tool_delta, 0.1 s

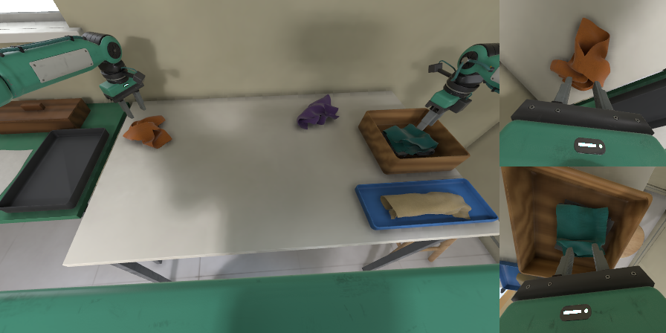R 582 464 524, 0 100 0, 88 0 47, 37. L -400 467 597, 0 100 1, -54 1 -84, 42. Head -3 53. Camera 573, 0 80 60, 100 0 0

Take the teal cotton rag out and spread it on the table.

R502492501500500481504 L500500500
